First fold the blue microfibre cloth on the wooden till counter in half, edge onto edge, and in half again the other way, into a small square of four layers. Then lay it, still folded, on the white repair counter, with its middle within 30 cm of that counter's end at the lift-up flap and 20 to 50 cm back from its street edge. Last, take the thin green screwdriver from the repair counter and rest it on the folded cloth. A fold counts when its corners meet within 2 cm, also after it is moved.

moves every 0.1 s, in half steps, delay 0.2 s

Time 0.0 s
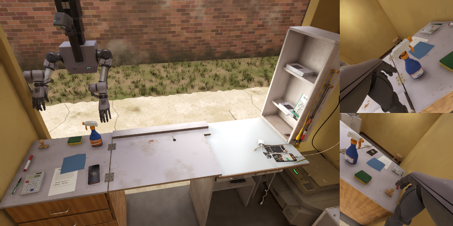C535 R269704563500600500518500402096t515488623i526605624m505606625r484606622l460602603e224717620 L377724555500600500482500598096t515512623i526395624m505394625r484394622l460398603e348721639

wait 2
Lr501511501l500502501
Lr504542494l505524507
Lr505563467l511553495
Lr503551447l512560467
Lr501522457l507538454
Lr500504479l502510466
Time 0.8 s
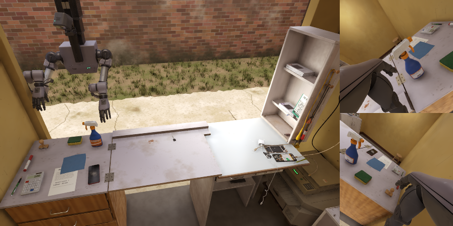C535 R269704563500600500518500402096t515488623i526605624m505606625r484606622l460602603e224717620 L377724555500600500482500598096t515512623i526395624m505394625r488438614l466425610e348721639

Lr500501493l499499485
Lr500500495l500499494
Ll500500496
Rr501490501l500498501
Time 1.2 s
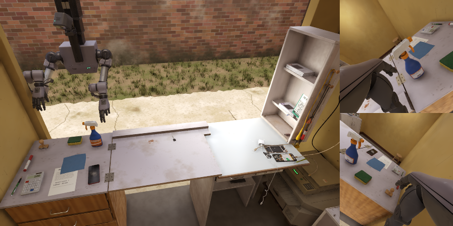C535 R269704563500600500518500402096t515488623i526605624m505606625r484606622l460602603e224717620 L377724555500600500482500598096t515512623i526395624m505394625r489461569l473462563e348721639

Rr504458494l505476507
Rr505437467l511447495
Rr503449447l512440467
Rr501478457l507462454
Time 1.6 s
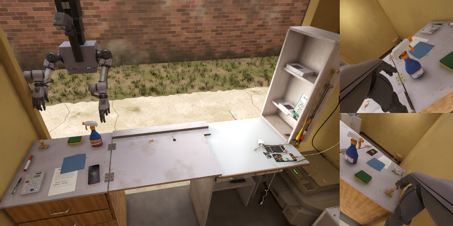C535 R269704563500600500518500402096t515488623i526605624m505606625r487577620l464587609e224717620 L377724555500600500482500598096t515512623i526395624m505394625r489460566l473462560e348721639

Rr500496479l502490466
Rr500499493l499501485
Rr500500495l500501494
R511506503500500494500t500503501i500497501m500496500l500500496 L505490494t500497501i500503501m500504500
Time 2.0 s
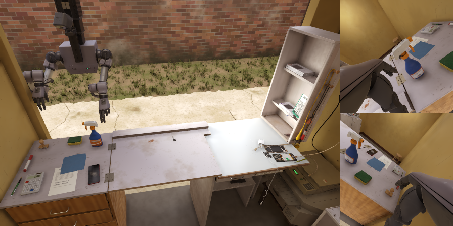C535 R269704563500600500518500402096t515488623i526605624m505606625r489540571l473537565e224717620 L377724555500600500482500598096t515512623i526395624m505394625r489460566l473462560e348721639

R531514507500498485500t500507501i499493501m500493500 L510476486499502496500t500493501i499507501m500507500
R558522514503496474500t500510501i499490501m500490500 L519456473496504495500t500490501i499510501m500510500
R581528519505496461500t500511501i499490500m500489500 L524440461496506493500t500489501i499510500m500511500
R597524523507498448500t500510500i499490500m500489500 L520428450496508495500t500490500i499510500m500511500
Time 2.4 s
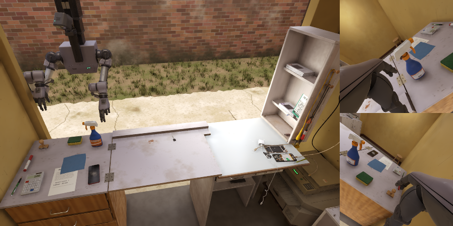C535 R272705564505600500518499402096t515491624i526602626m505603625r489540566l473538560e225718621 L378722553501600500483500598096t515509624i526398626m505397625r489460566l473462560e349720638

R602518527509500441500t500511500i499490500m500489500 L512424442499512496500t500489500i499510500m500511500
R602506525512502436500t500511500i499490500m500489500 L494426433499518498500t500489500i499510500m500511500
R597494523515504433500t500505500i500499500m500498500 L478434427502524499500t500489500i499510500m500511500
R582480515517506434500t501518499i499492500m500491499r500500498l500500498 L459448427505526503500t500489500i499510500m500511500
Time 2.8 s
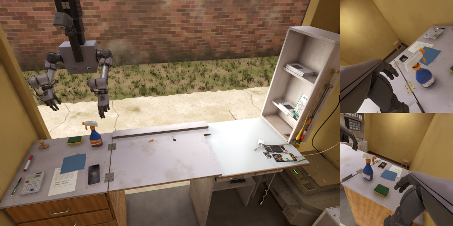C535 R292709568537593504519497402069t515504625i524588626m505589625r489540566l473538560e233726630 L382708544504600498489503599069t515496625i524412626m505411625r489460566l473462560e355710627

R572472511519506433500t500501500i500498500m500498500r500500499l500499500 L444456427506530505500t500490500i499511500m500511500
R561464502520508435500t500501500i500496500m500497500r500500501l500500501 L431466431504532505500t500491500i499505500m500505500
R549460497522510437500t499495500r500500501l500500501 L423474440504530505500t500498500i500505500m500504500
R539454490524510436500 L416474444501530504500t500497500
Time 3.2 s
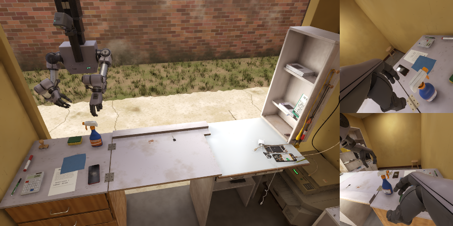C535 R313704572578561513515502401049t516516625i524580626m505580625r489540565l473537559e244733641 L373696527503600501510499599039t515481625i523426626m505427625r489460566l473462560e356690613

R530452482525510438500 L417470448501530502500t500494499i500506499m500505499r500500499l500500499
R520450475525512438500 L423466454498526501500t500499500i500501500m500501500r500499500l500501500
R512450469527512439500 L438464462494520500500t499500500r500499500l500501500
R502452466528510441500 L458472473494514500500t500502500i500498500r500500501l500500501
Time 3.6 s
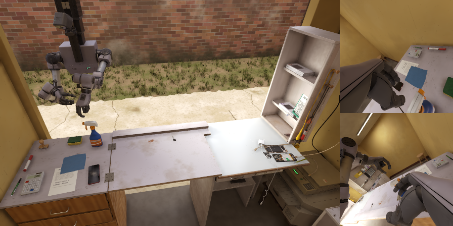C535 R321694570596525514511512401052t515513624i523580626m505580625r489540566l473538560e249734644 L359691517501600503529497596032t515477624i523430626m505430625r489460566l473462559e353678608

R493452458529510439500 L473476479493510498500
R485456452528512441500 L488486489
R478458448530512441500 L494494495
R472462444532512440500
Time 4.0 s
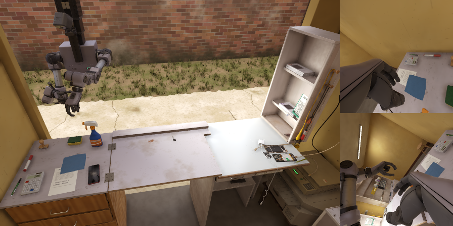C535 R322682563598480506512527404052t515513624i523580626m505580625r489540566l473538560e254735646 L349684511502600499540500592032t515477624i523430625m505430625r489460566l473463560e351666606

R467468439532512440500
R462476436531510443500
R457480434531510443500
R454484430532510442500
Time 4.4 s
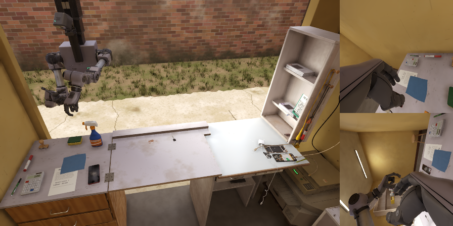C535 R314672549577438488520542412052t515513624i523580626m505580625r489540566l473538560e260734644 L349683510503600498540501592032t515477624i523430625m505430625r489460567l473463560e350665606

R451492429532512442500
R448500426534512441500
R446506425534510441500
R447510428532510442500
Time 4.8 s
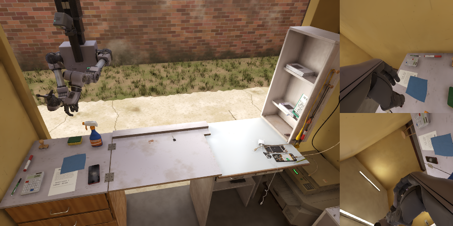C535 R305669536550419470532550419052t515513624i523580626m505580625r489540566l473538560e264732641 L348684510503600498540501592032t515477624i523430625m505430625r489460567l473463560e350665606

R446518427532510442500
R451524429532510442500
R451530429534510441500
R454536432534510441500
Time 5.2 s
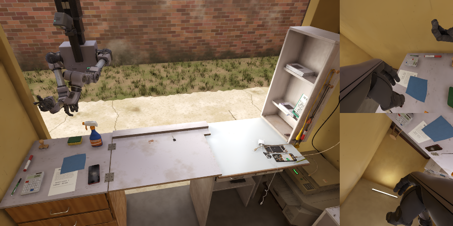C535 R290672517507417445551550430052t515513624i523580626m505580625r489540566l473538560e268728634 L349684510503600498540501592032t515477624i523430625m505430625r489460567l473463560e350666606

R459538435533510444500
R465542440533512444500
R468544443534512441500
R473548446534512441500
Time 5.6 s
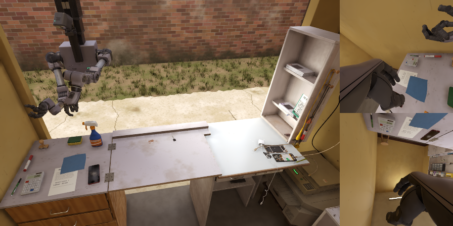C535 R281679505476433430564543436052t515513624i523580626m505580625r489540566l473538560e271725629 L348684510503600498540501592032t515477624i523430625m505430625r489460567l473463560e350666606

R480548450534512441500
R487548456535512443500
R493546464533512444500
R501544470533512444500
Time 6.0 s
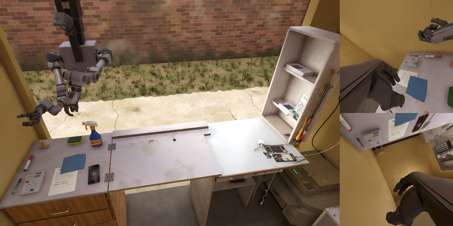C535 R273691492446473421575527439052t515513624i523580626m505580625r489540566l473538560e274717619 L348684510503600498540501592032t515477624i523430625m505430625r489460567l473463560e350666606

R509540474535512443500
R518534482536512445500
R526530488536512445500
R534524496537512445500
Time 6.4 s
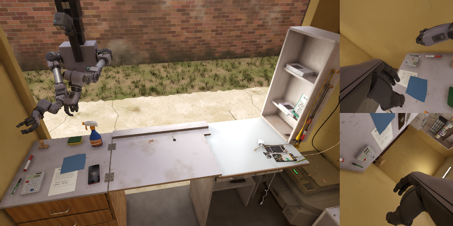C535 R273702486437516424577511438052t515513624i523580626m505580625r489540566l473538560e277709612 L348684510503600498540501592032t515477624i523430625m505430625r489460567l473463560e350665606

R540518502537512445500
R547508509540512446500
R555502517540512446500
R564486524541512448500
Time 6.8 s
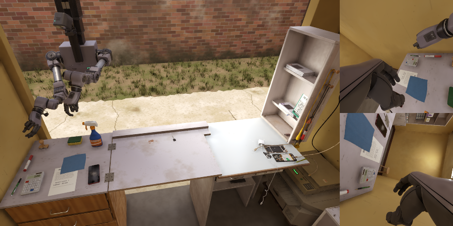C535 R281708486445558440573498432052t515513624i523580626m505580625r489540566l473538560e279700605 L348684510503600498540501592032t515477624i523430625m505430625r489460567l473463560e350665606

R571478535543510449500
R577464541546508451500
R580454551546506452500
R574450551542506460500
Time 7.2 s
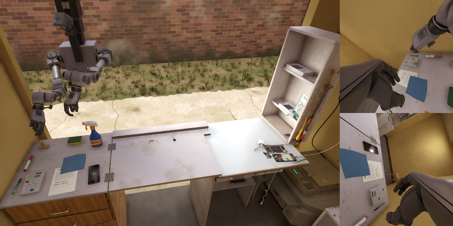C535 R296707493469588465566494425052t515513624i523580626m505580625r489540566l473538560e282689600 L348684510503600498540501592032t515477624i523430625m505430625r489460567l473463560e350665606

R561452548534504469500
R543462537525502478500
R528472525517500487500
R517484514510500493500
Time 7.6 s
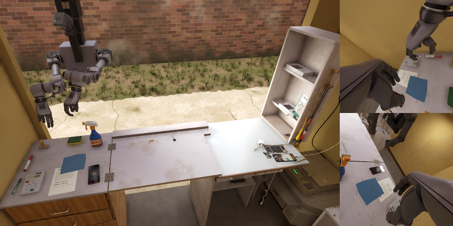C535 R311698504493599492562498422052t515513624i523580626m505580625r489540566l473538560e285681598 L348684510503600498540501592032t515477624i523430625m505430625r489460567l473463560e350665606

hold
hold
hold
hold
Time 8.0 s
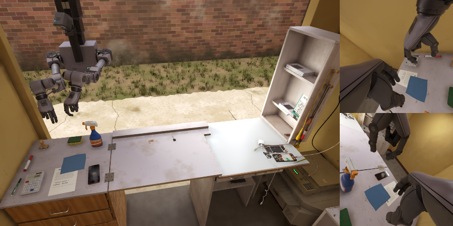C535 R314695507498600498562500422052t515513624i523580626m505580625r489540566l473538560e285679597 L348684510503600498540501592032t515477624i523430625m505430625r489460567l473463560e350665606

hold
B505498503
B517492512
L499498498 B532486522
B543481530
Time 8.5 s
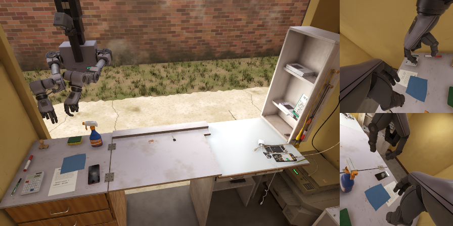C535 R315695506498600498562500422052t515513624i523580626m505580625r489540566l473538560e285679597 L349684510503600498539500592032t515477624i523430625m505430625r489460567l473463560e350665605

B546481531
B539483526
B525489517
hold
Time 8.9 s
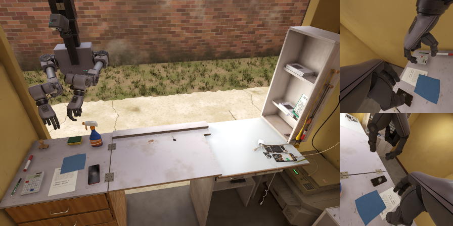C535 R325695489498600497568500427052t515513624i523580626m505580625r489540566l473538560e289679579 L360683495503600498532501595032t515477624i523430625m505430625r489460567l473463560e353666593

hold
hold
hold
hold
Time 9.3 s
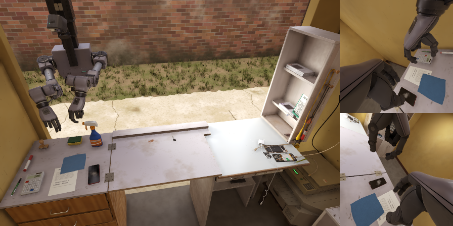C535 R329695485498600498570500429052t515513624i523580626m505580625r489540566l473538560e291679572 L363684492503600499530500595032t515477624i523430625m505430625r489460567l473463560e354665587

hold
hold
R500504500 L500504500
R500514500e500514500 L500514500e500514500
